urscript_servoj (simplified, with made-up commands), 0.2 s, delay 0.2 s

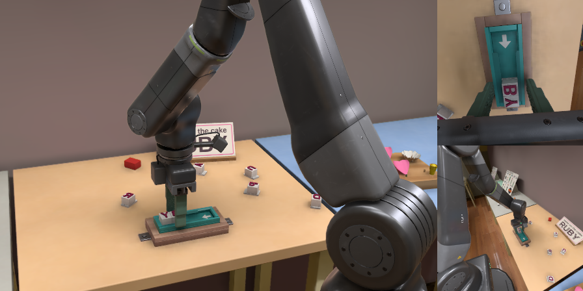R joints -36 38 101 0 40 -58, 441 196 46, 0 0 -100, -100 -7 0, 49. Torso joints 479. Base. Camera -435 397 587, 87 -28 -40, -30 -95 3
servoj([-0.6292, 0.6704, 1.7714, -0.0029, 0.6985, -1.0046])
rq_move(142)
set_torso([0.479])
set_base([0.000, 0.000, 0.0000])

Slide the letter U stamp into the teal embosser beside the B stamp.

servoj([-0.5153, 0.6143, 1.7087, -0.0035, 0.8181, -0.8664])
